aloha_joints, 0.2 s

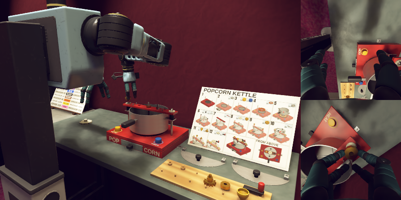R joints 76 0 -86 71 71 -91 26, 478 58 1031, 6 -6 -100, 71 70 0, 25, tips 19 -19 131, 19 22 131, -19 9 128, -19 -11 128. L joints 82 48 -95 141 -103 87 93, 285 119 1052, 0 0 -100, 100 0 0, 112, tips 19 66 131, 19 -66 131, -19 -66 131, -19 66 131. Torso joints 839. Base. Camera -400 -687 1301, 79 56 -25, 57 -82 -1
[1.425, 0.843, -1.663, 2.462, -1.794, 1.523, 1.627, 1.00, 0.019, 0.066, 0.131, 0.019, -0.066, 0.131, -0.019, -0.066, 0.131, -0.019, 0.066, 0.131, 1.329, 0.003, -1.504, 1.246, 1.246, -1.588, 0.456, 0.22, 0.019, -0.019, 0.131, 0.019, 0.022, 0.131, -0.019, 0.009, 0.128, -0.019, -0.011, 0.128, 0.839, 0.000, 0.000, 0.000]

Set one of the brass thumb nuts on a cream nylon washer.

[1.425, 0.843, -1.663, 2.462, -1.794, 1.523, 1.626, 1.00, 0.019, 0.065, 0.132, 0.019, -0.066, 0.131, -0.019, -0.066, 0.131, -0.019, 0.066, 0.131, 1.319, 0.000, -1.512, 1.237, 1.238, -1.579, 0.454, 0.09, 0.019, -0.013, 0.129, 0.019, 0.012, 0.128, -0.019, 0.010, 0.128, -0.019, -0.012, 0.128, 0.839, 0.000, 0.000, 0.000]
